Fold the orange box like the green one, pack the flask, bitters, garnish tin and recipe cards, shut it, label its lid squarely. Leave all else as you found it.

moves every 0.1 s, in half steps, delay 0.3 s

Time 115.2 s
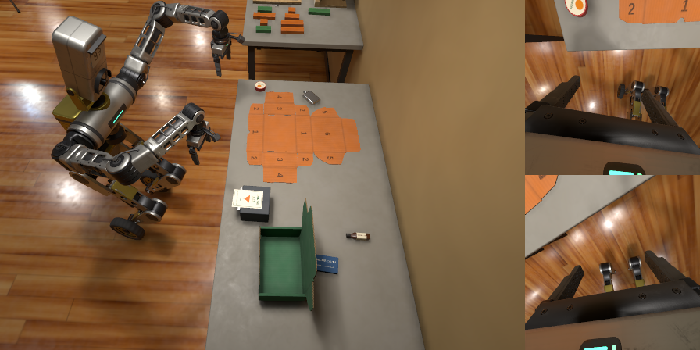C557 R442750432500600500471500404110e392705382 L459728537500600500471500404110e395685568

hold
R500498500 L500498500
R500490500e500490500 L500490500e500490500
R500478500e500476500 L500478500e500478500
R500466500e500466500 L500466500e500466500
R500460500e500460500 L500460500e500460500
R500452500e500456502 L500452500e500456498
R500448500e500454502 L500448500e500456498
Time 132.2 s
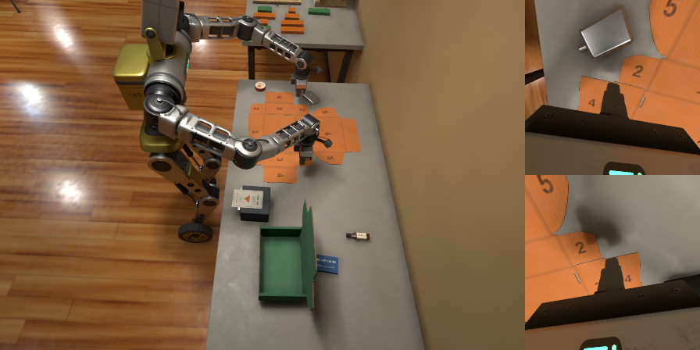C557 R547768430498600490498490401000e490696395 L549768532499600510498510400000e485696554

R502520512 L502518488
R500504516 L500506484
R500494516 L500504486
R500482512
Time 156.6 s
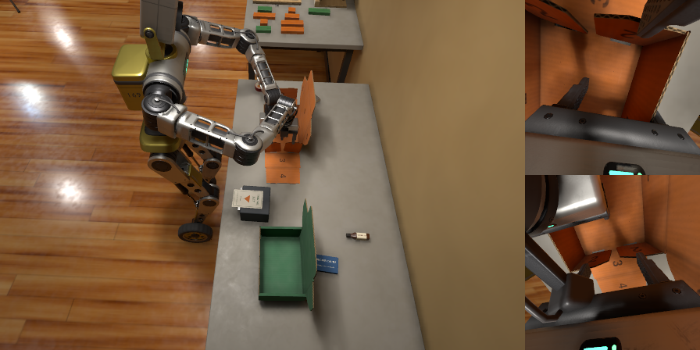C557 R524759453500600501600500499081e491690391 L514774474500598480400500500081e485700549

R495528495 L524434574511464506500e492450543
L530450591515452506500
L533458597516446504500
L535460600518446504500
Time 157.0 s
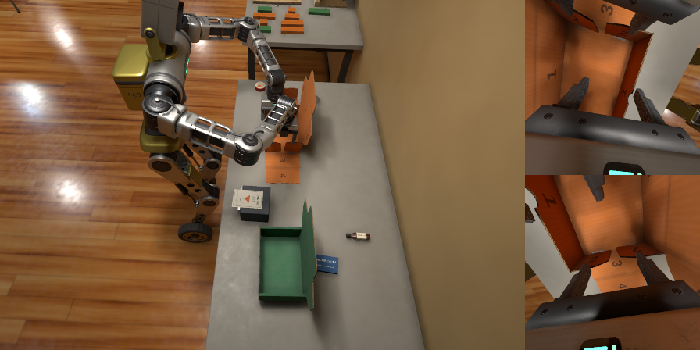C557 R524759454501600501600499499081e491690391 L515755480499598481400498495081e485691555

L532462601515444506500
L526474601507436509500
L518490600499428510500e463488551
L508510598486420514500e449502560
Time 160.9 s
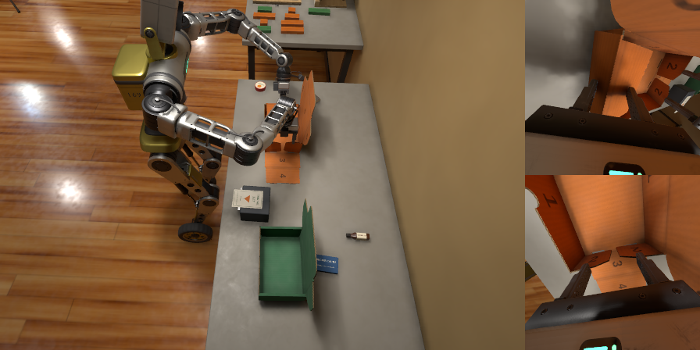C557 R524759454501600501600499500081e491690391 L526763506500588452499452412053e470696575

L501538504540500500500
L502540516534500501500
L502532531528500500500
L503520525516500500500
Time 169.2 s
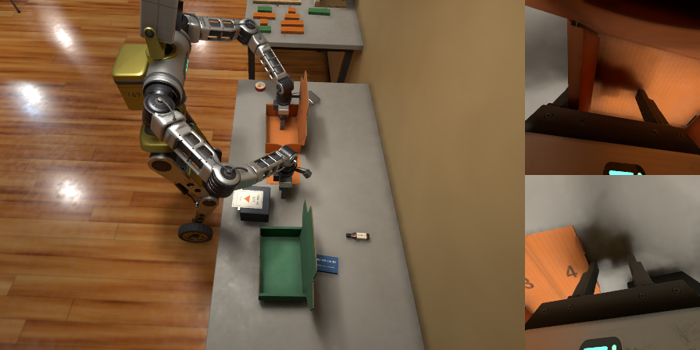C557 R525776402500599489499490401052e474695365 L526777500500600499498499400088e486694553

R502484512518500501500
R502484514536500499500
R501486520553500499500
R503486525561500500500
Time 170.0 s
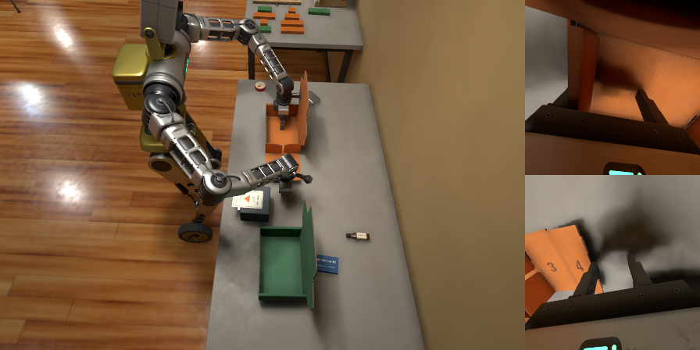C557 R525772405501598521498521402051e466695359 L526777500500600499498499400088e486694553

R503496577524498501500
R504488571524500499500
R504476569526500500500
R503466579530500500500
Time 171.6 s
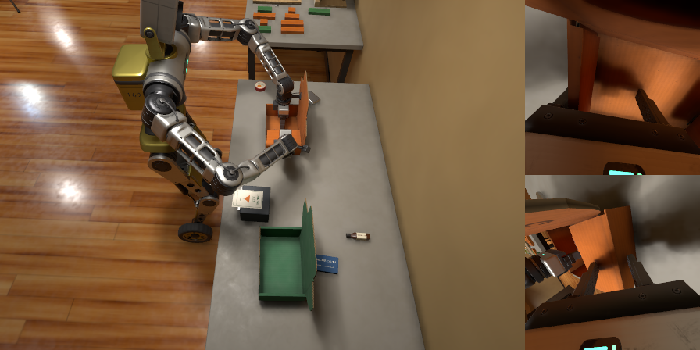C557 R525761455501580561499561420053e476700371 L526777500501600499498499400088e486695553

R504536501453500502500
R505536497455500502500
R503536480462500501500
R502530468470500500500e512492530
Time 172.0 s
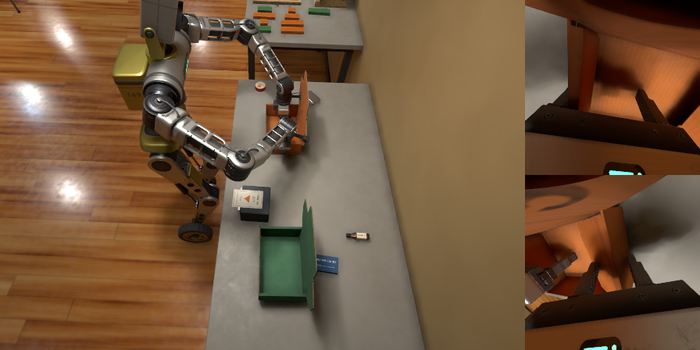C557 R525768457501596526498526404053e487695386 L526777500501600499498499400088e486695553

R502520474482500499500
hold
R502504498
R502504498500500502500
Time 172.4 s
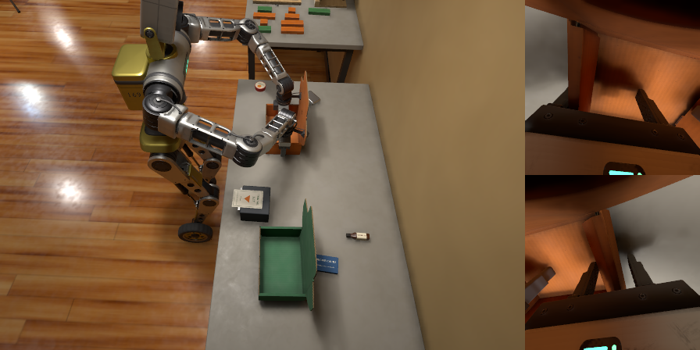C557 R526774453501600503498503400053e490695393 L526777500500600499498499400088e486695553

hold
hold
R502504500500500500460
R502504500500500500460
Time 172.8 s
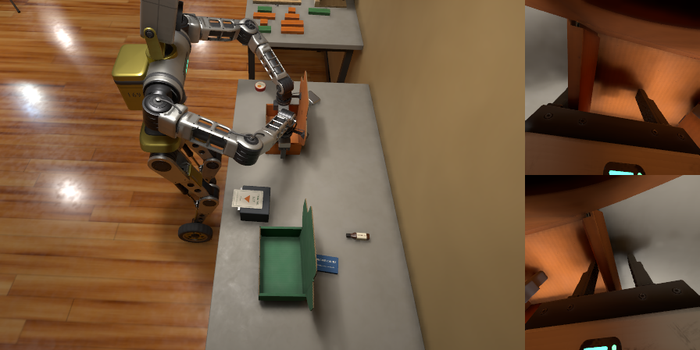C557 R525774452500600500498500400053e490694394 L526777500500600499498499400088e486695553

R502504498500500502460
R503506490498500502480
R505510497
R503518506
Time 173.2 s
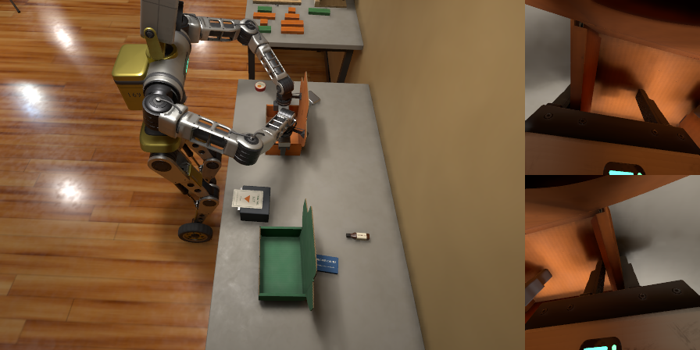C557 R525774452500600501498501400020e490694394 L526777499501600499498499400089e486695552

R503526506
R503534506502500500497
R501536506502500502505
R501530506
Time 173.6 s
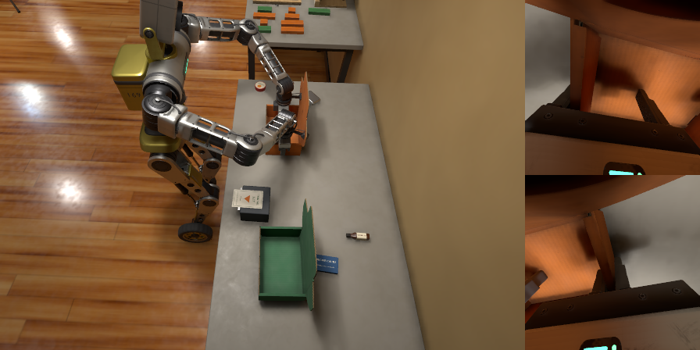C557 R526774451501600499498499400010e490694394 L526777499501600499498499400089e486695552

R501518508502500502500
R499512508
hold
hold
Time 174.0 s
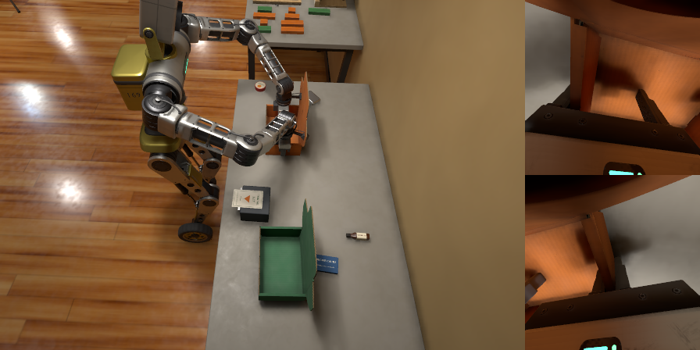C557 R526775451501600499498499400010e490695394 L526777499501600499498499400089e486695552

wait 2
R501512508502500502513
hold
R501508504
hold
R502478498
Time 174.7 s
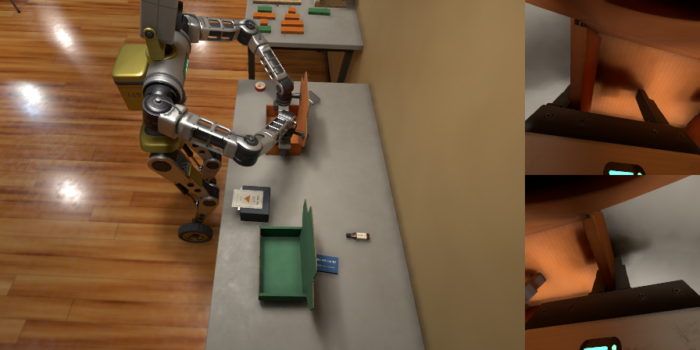C557 R526776452500600500498500400022e490696395 L526777499501600499498499400089e486695553

R503438496
R504412501
R501414506e506450487
R502438512
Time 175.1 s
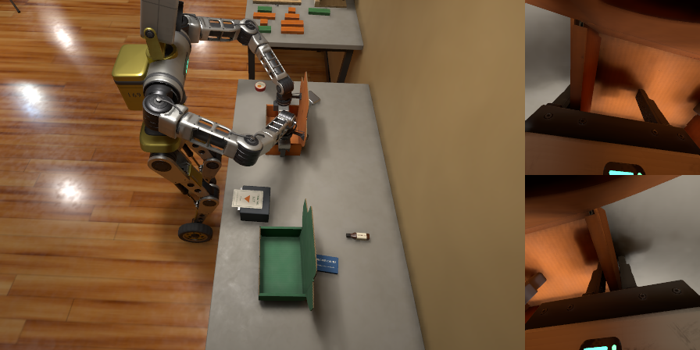C557 R525775452500600500498500400022e490695394 L526777499501600498498498400089e486695553

R503472521
R503502521
R503520510
R502528502
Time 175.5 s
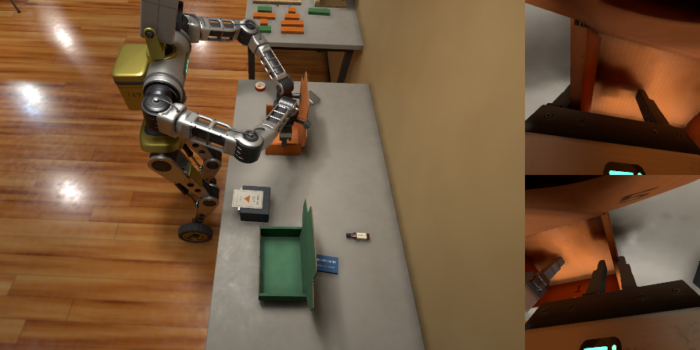C557 R525757453500600500498500400022e492686393 L526777499501600499498499400089e486695553

R502532498
R502536498
hold
hold
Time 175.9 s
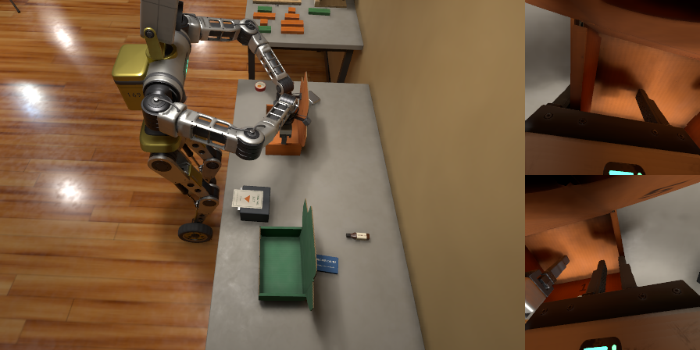C557 R526758456500600500498500400022e492687394 L526777499501600499498499400089e486695553

hold
hold
R503508496 L497498506510500503495
R503480494502500498500 L497468506
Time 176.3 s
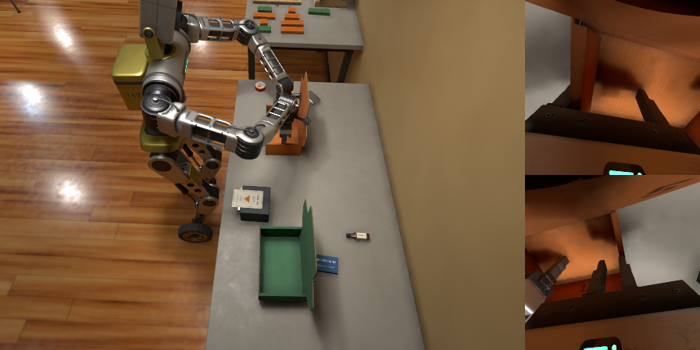C557 R526758456500600499498499400023e492687395 L526777499501600499499499400089e486695552

R508448485504498484500 L499428504
R512428471503496466500e486452443 L500398502e506440517
R523450451502496444500e476450428 L499404506
R531478436500496425500e463474418 L501420508
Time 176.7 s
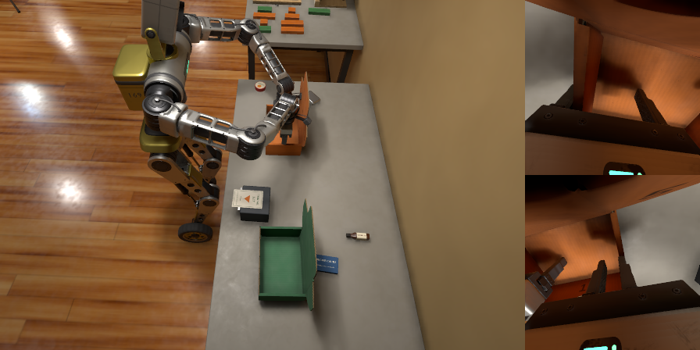C557 R526757455500600499498499400022e492686394 L526775500499600501498501400084e486693553

R521490448501496437500e467492435 L500444532500506500500
R507494479502496470500 L500474575500516500500
L499498609500520502500
R504500501 L501504619498522502500
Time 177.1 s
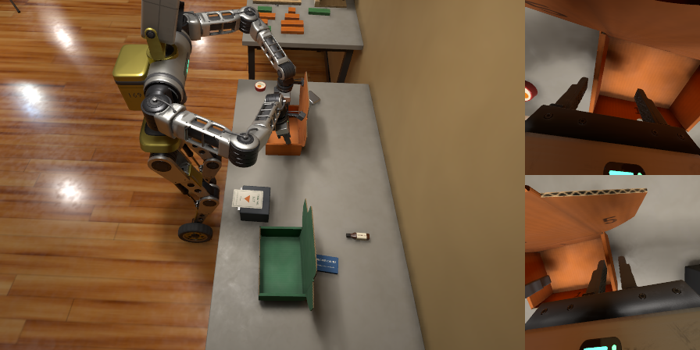C557 R531746444544590500501500400022e485678376 L526753501500600503498503400084e485681559

L500506617498524500500
L500506617500522500500e450492558
L499504619500522500500
L499504619500522500500
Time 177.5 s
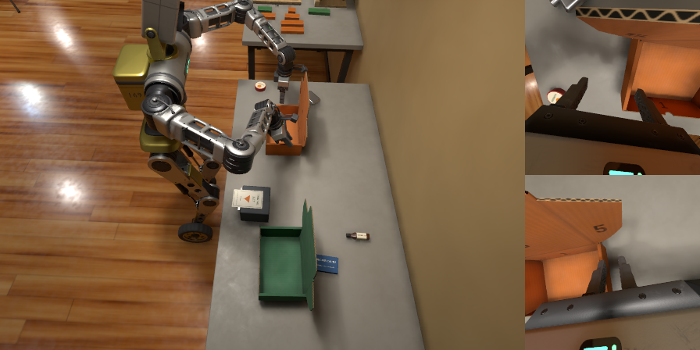C557 R532746443550586501502500400022e485678375 L526752521500600502485502401084e478680571

L500506617500524500500
L504506616500524500500
L510506617500522500500
L516508615500522500500e486500510
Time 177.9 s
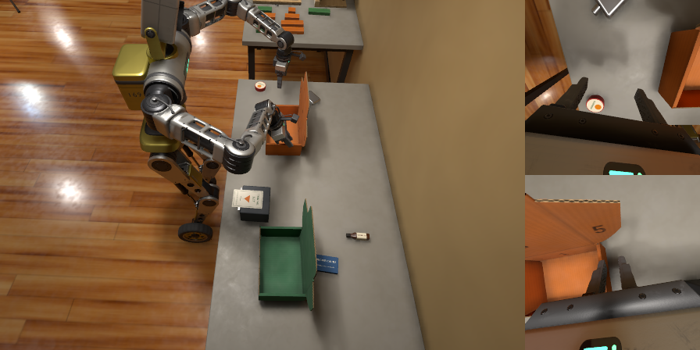C557 R532746442550587501502500400022e485677375 L526753549501600501467501406084e464679585

L522508614500524500500
L529508613500524500500
L522508588500518500500
L510504542
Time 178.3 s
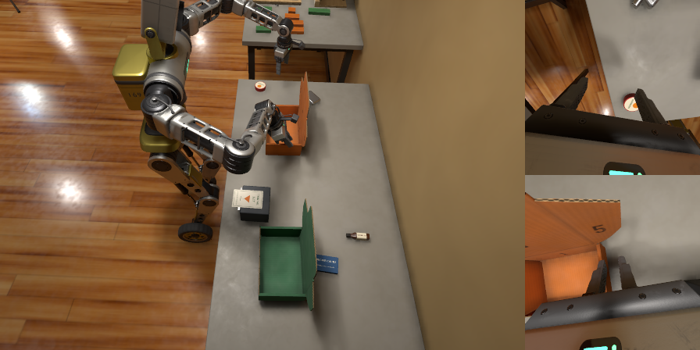C557 R532746442550587501502500400022e485677375 L528754571500600500453500412084e460680588

L503500508
hold
hold
hold
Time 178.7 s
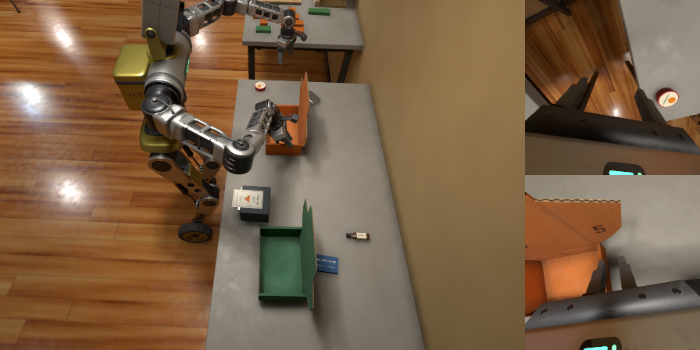C557 R532746442550587501502500400022e485678375 L532755589500600500443500418084e462682586

hold
R496500499 L498500500
hold
hold
R500500500
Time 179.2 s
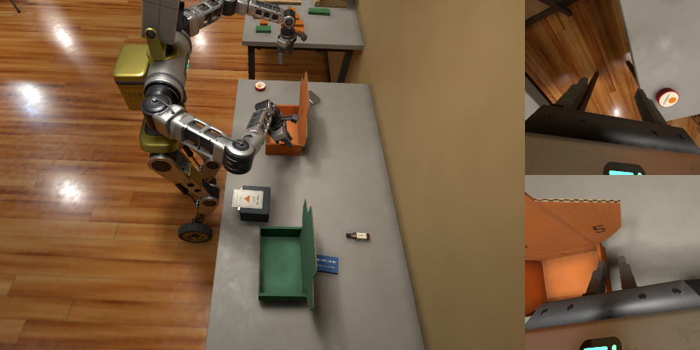C557 R532746442550587501502500400022e485678375 L533755589501600500443500418084e462682586

hold
L500500500 B499500499
B499500491
B500500475
R500500498 L503500496500502500500 B501500458
B500500445
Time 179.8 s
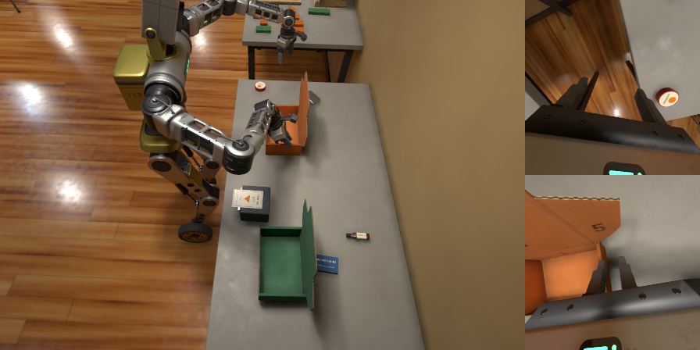C557 R531746442550587501502500400022e484678375 L532755589501600500443500418084e462682586

R500500498 B500500437
B500500433
R500500498 L500500498 B500500435
B500500443
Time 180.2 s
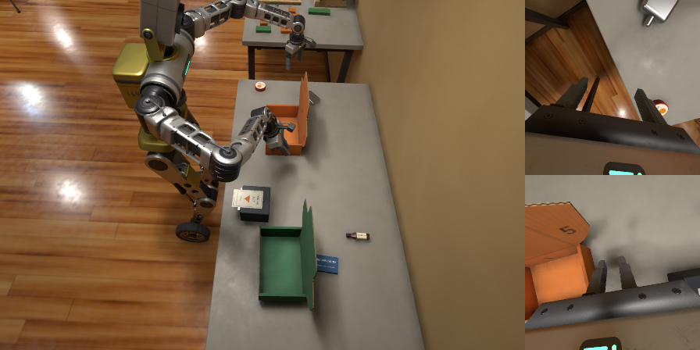C557 R527746429550587496491500400022e473678367 L545755574501600500433500425084e475682579

L500500500 B500500456
R499500504 L499500504 B500500472
hold
R501500504 L499500504
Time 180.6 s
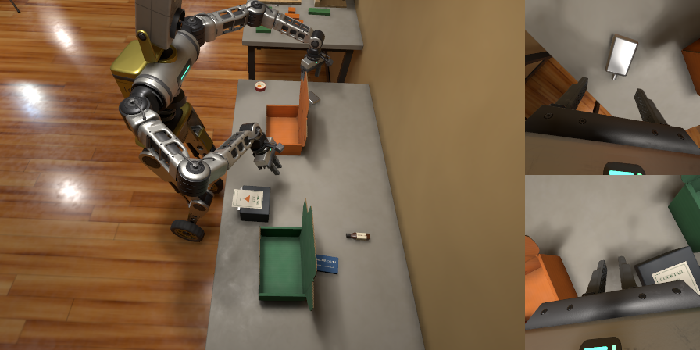C557 R517746406548587486472500404022e452678356 L562755546500600500420500439084e495682564

L499500504
hold
hold
hold
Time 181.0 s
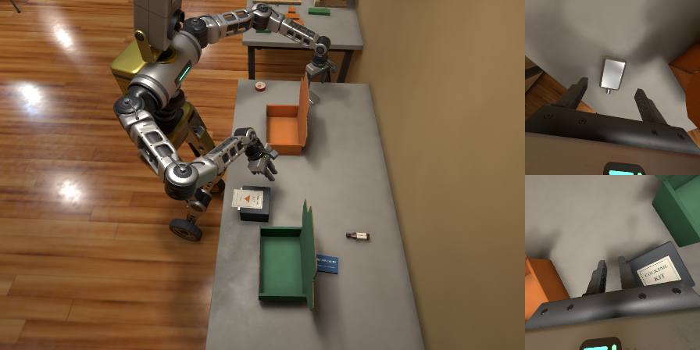C557 R514746402547587484468500405022e447678354 L566755538500600500418500443084e499682560

hold
L498502500
L498504502
L498504502500498502500
hold
L500500498500500500500
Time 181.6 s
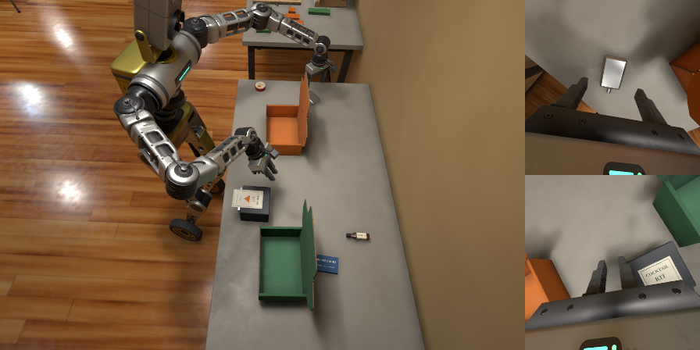C557 R514746402547587484468500405022e447678354 L566755539501600500418500443084e499682560

L500500500
hold
hold
L501538504500498500500
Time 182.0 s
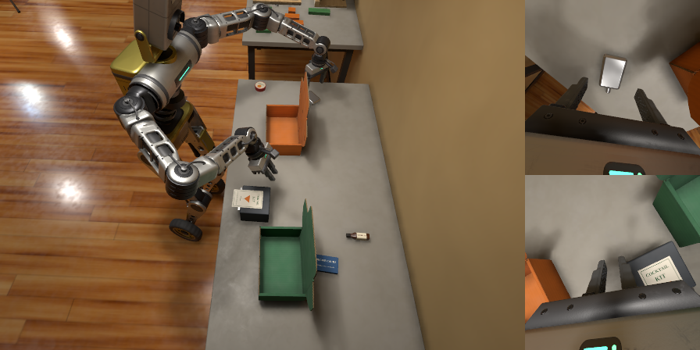C557 R514746402547587484468500405022e447678354 L565755539500600500418500443084e499682560

L503574506500496500500
L503586506
L502572502
L500556500
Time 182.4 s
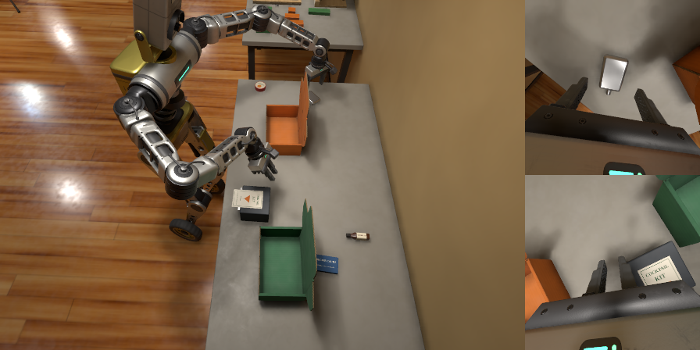C557 R514746402547587484468500405022e447678354 L565761540500600500418500442084e499683560

L500540500
L500522500
hold
hold
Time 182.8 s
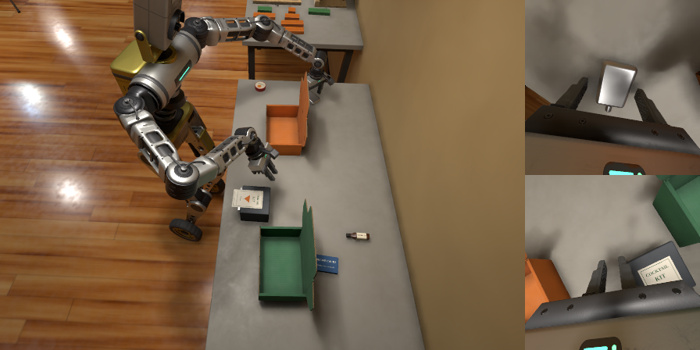C557 R514746402547587484468500405022e447678354 L566776540500600500419500442084e501692554

hold
hold
hold
L502498502
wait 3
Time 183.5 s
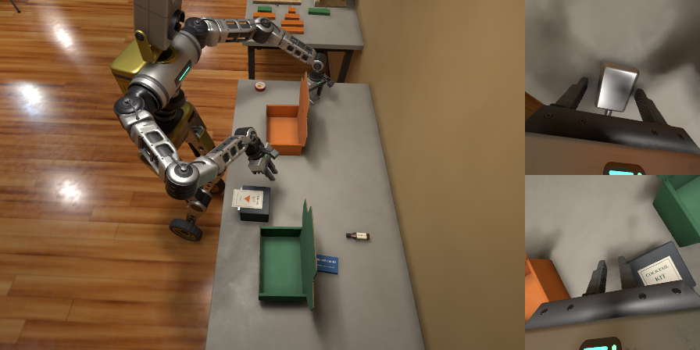C557 R514746402547587484468500405022e447678354 L566777540500600500419500442084e501693553

L500500500500498500494
hold
hold
hold
hold
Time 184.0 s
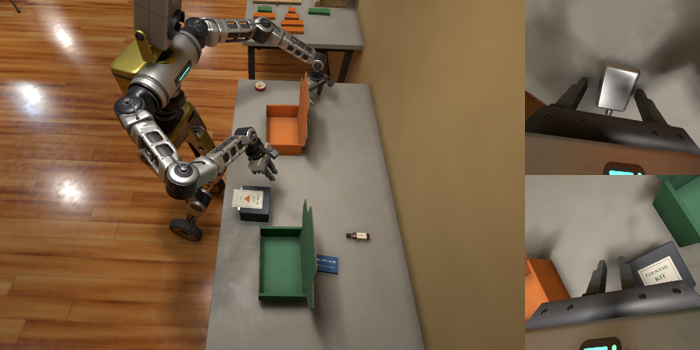C557 R514746402547587484468500405022e447678354 L566777540500600500419500441084e501693553

hold
L500500500500500500494
hold
L500500500500500500494
hold
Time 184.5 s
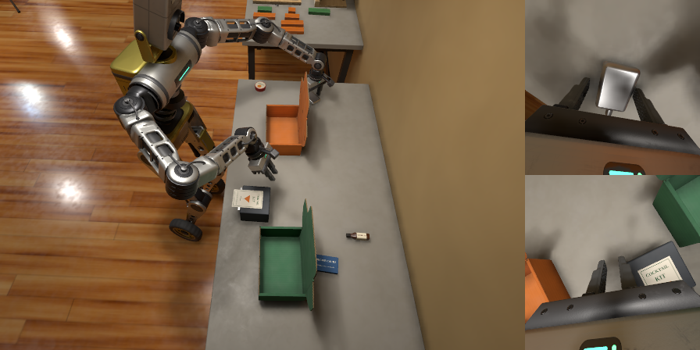C557 R514746402547587484468500405022e447678354 L566777540500600500419500441078e501693553

L500500500500500500494
hold
L500500500500500500494
hold
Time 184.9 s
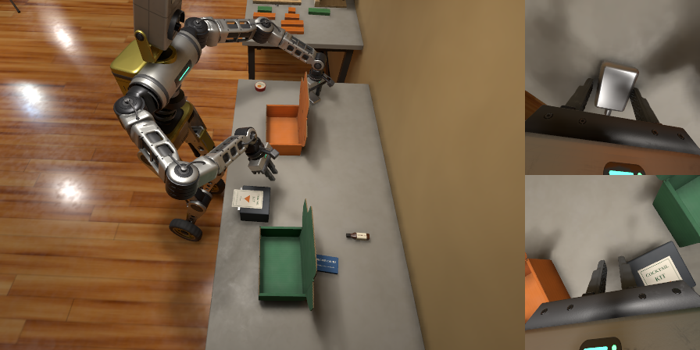C557 R514746402547587484468500405022e447678354 L566777540500600500419500441060e501693553

L500500500500500500494
hold
L500494500
L500480500
L500458500
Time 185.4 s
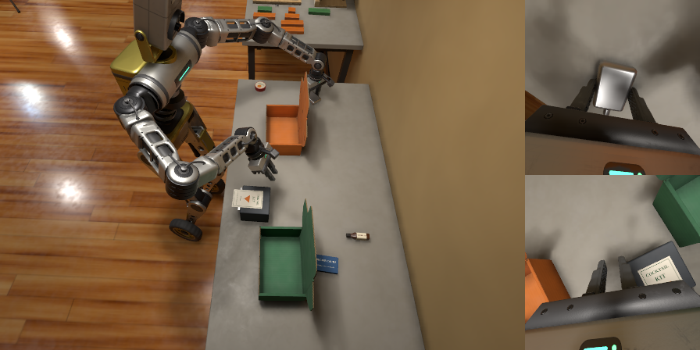C557 R514746402547587484468500405022e447678354 L566777540500600500419500441057e501693553

L500438500e497464522
L488430500500498500500e487456535
L467436502500494500500
L434456507500486500500
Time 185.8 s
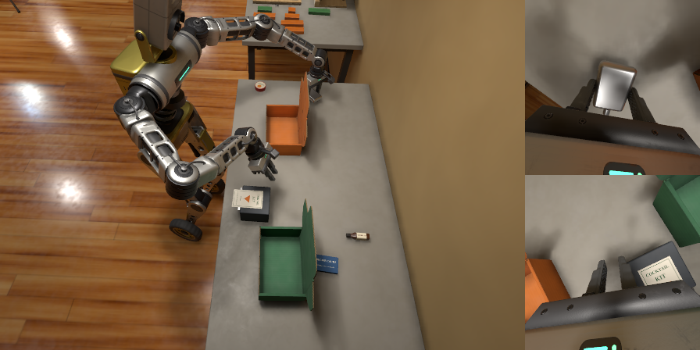C557 R514746402547587484468500405022e447678354 L566769540500600500419500441057e500688557

L402482508500476502500
L382496510500472502500
L376500509500470502500
L383500502500470502500
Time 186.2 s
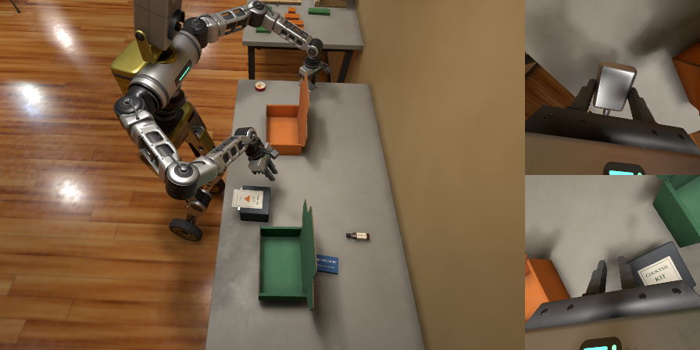C557 R514746402547587484468500405022e447678354 L553759541501600500426501433057e490681570

L399498488500470502500
L427496461500470502500
L459492430500472500500
L487488403500472500500
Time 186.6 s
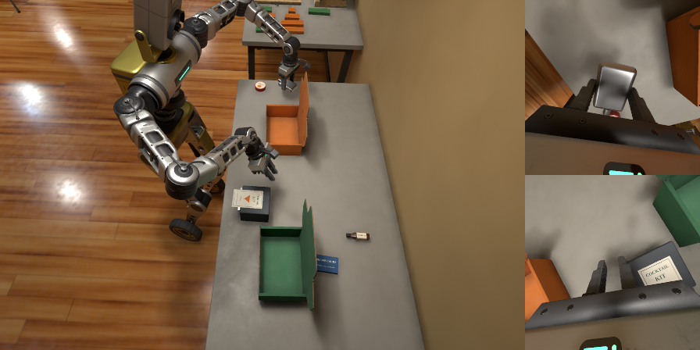C557 R514746402547587484468500405022e447678354 L528759542500600500443501418057e475679583

L504486387500470502500e571506451
L513484381498470502500e579504438
L517484379498470500500e579506428
L517484377500470500500e576508420
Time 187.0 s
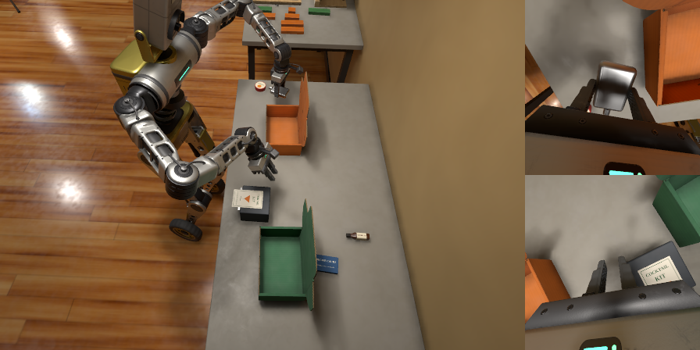C557 R514746402547587484468500405022e447678354 L523756523500600501462500408057e482680578

L517482377500470500500e571506413
L515482377498470500500e564504406
L515484379498472498500
L511488407500478498500
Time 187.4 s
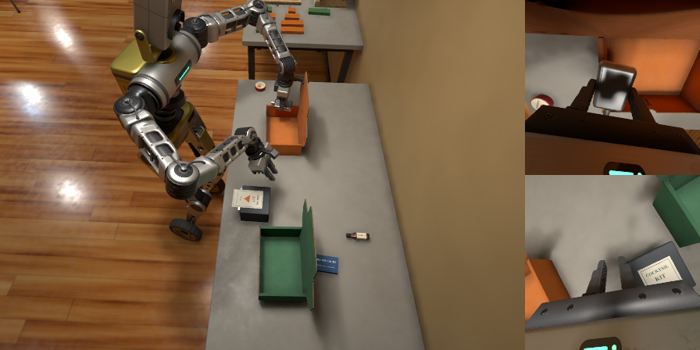C557 R514746402547587484468500405022e447678355 L527753497499600501483500402057e499681561

L506494454500488500500
hold
hold
hold
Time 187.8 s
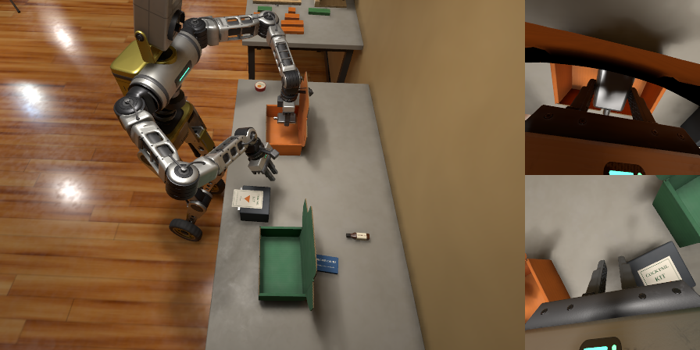C557 R514746401547587484468500405022e447678354 L529750477500600501498501400057e507682545

hold
hold
L500532500
L500564498500498500500
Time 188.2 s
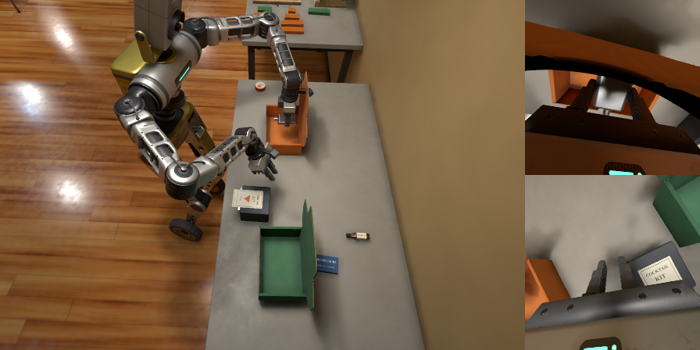C557 R514746402547587484468500405022e447678354 L529750478500600500499500400057e507682545

L500578498
L500570498
L500566500
L500562500e497524490
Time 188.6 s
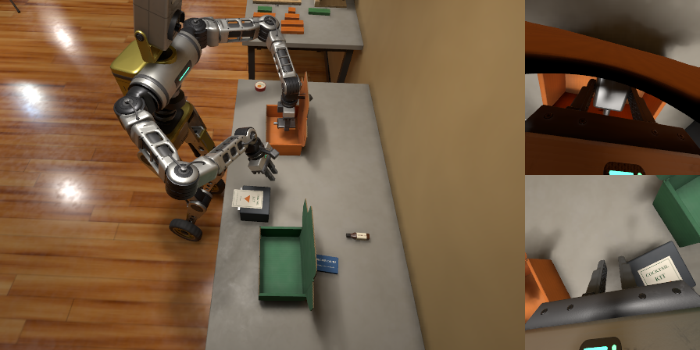C557 R514746402547587484468500405022e447678354 L529759477500600500499500400057e507685544

L500548500e500516488
L500530500
L500514502
hold
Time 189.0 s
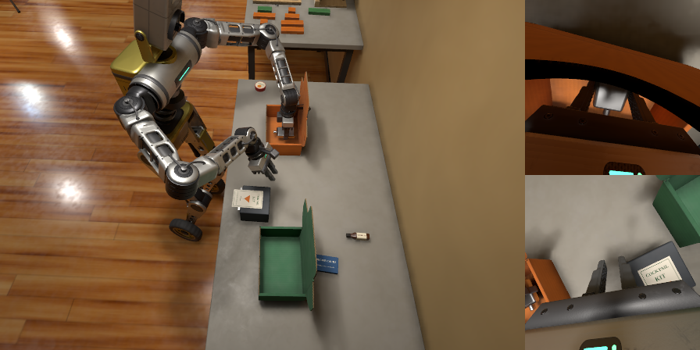C557 R514745402547587484468500405022e447678354 L529773477500600500499500400057e506692541

hold
L500502500500500500515
hold
hold
hold
